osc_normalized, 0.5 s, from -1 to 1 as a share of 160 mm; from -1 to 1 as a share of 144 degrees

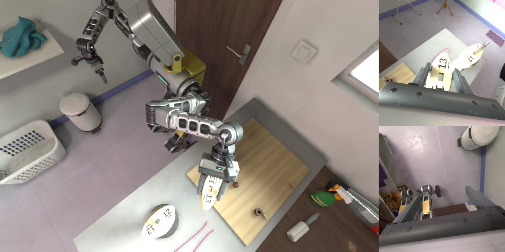R 327 -332 962, 0 0 -100, 0 -100 0, 110. L 346 558 1222, 59 39 -71, 55 -84 0, 55. Base. Camera 477 542 1827, -35 -30 -89, -75 66 8

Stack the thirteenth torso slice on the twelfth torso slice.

[0.000, 0.000, 0.000, 0.000, 0.000, 0.000, -1.00, 0.809, -0.198, 0.135, 0.000, -0.001, -0.149, 0.18, 0.000, 0.000, 0.000]
